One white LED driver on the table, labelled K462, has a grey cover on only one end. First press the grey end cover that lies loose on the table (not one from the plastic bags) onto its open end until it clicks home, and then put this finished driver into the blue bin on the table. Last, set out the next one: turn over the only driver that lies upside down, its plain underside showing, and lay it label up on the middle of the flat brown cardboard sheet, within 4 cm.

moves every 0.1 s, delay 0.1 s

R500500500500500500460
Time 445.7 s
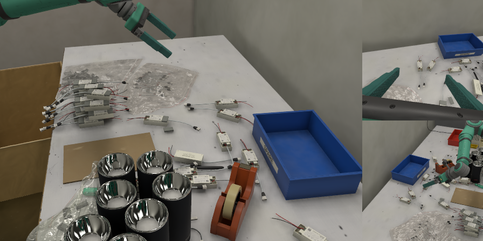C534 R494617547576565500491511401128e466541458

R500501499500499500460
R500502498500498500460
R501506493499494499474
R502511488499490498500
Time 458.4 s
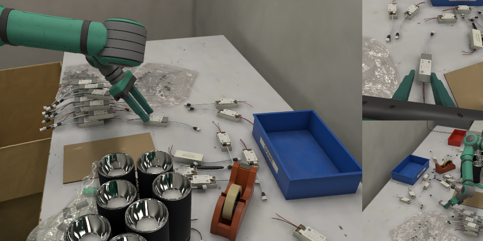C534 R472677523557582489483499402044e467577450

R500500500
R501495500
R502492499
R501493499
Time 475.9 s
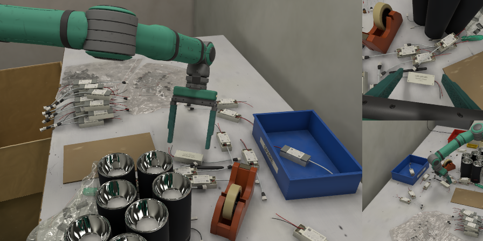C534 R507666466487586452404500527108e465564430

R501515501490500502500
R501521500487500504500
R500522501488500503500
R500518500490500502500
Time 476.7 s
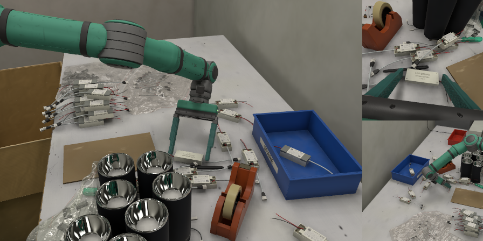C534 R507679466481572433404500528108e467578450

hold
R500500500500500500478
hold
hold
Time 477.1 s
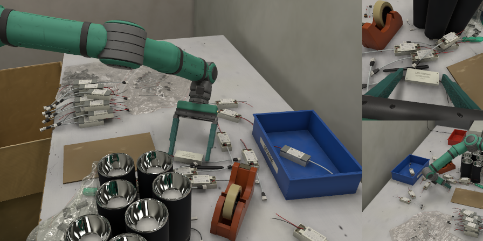C534 R507679466481572433404500527088e467578450

hold
hold
R496499501500500500496
R492499502e501495499
R484497504
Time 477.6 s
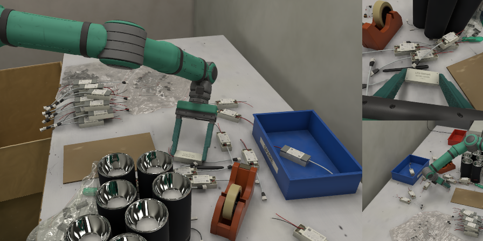C534 R506679466481572433404500527088e467577449

R477496506
R474494506501500500500
R476492505503500500500
R484487504508499499500
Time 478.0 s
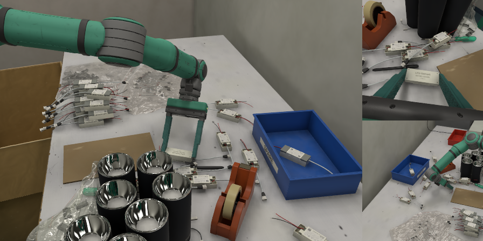C534 R496677469482573434404501526088e467574443

R492483503512497498500e497476466
R498484504514494498500e496476466
R500488507514490499500e494481468
R501492508514487500500e493486470
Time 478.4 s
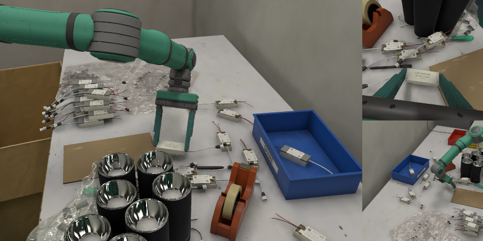C534 R493671471489584447402500519088e465564429

R501493509514486499500
R501494508513487499500
R501494509513487500500
R501497509514487502500
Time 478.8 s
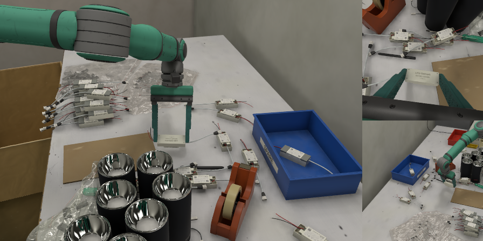C534 R494668474500593464400499498088e461561417

R502499509514487504500
R502501509513487505500
R502501509513487505500
R502501509514487505500e490508479
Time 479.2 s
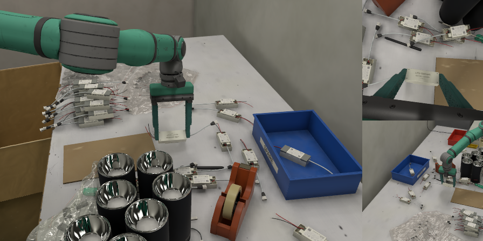C534 R494667478500599483403496478088e456563407

R501501509514487505500
R501500509513487505500
R501500508513488505500
R500500509513488505500
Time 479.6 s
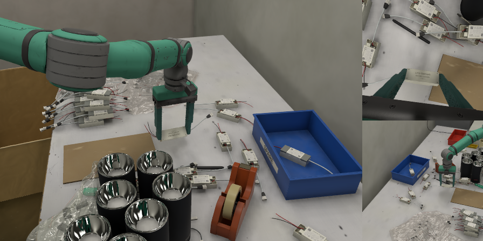C534 R495668482493600503409495458088e452569400

R501500508513487505500
R500501509513487506500
R500503509513487507500
R500506510512487508500
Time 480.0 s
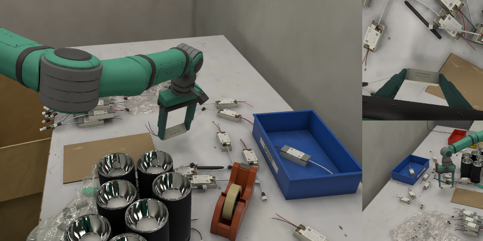C534 R495668486483596520419498441088e450578397

R500509510510488509500
R500510510509488510500
R500511509509487510500e509519526
R501511509509487511500
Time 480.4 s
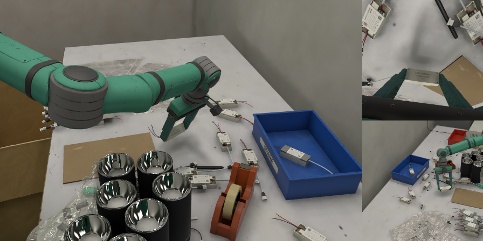C534 R495672490464588530433498426088e452588405

R501511509508488511500
R501511508508489510500
R500511507508490509500
R500510504506493508500
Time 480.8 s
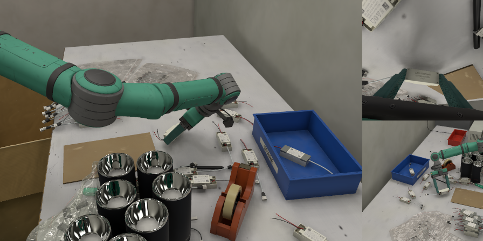C534 R496676494445577533447499415088e457597421

R500509503504496506500
R500507501502499504500
R500505500501500502520
R500503500
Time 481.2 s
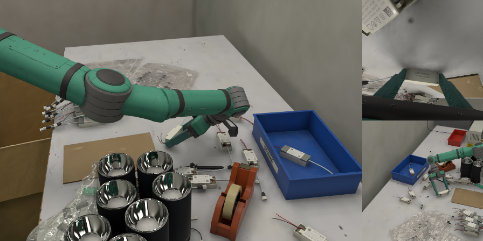C534 R496680495437570535451500413094e458600429

hold
R500500500500500500500
hold
hold
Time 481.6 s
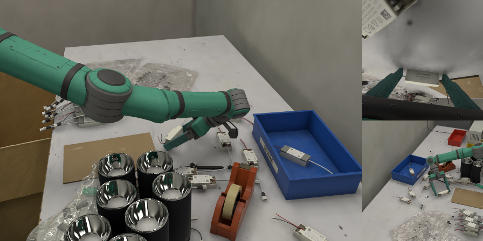C534 R496681495437570535452500413108e458601430

hold
R500498500499500498500
R500495500497500495500
R500490500494500490500e500482476
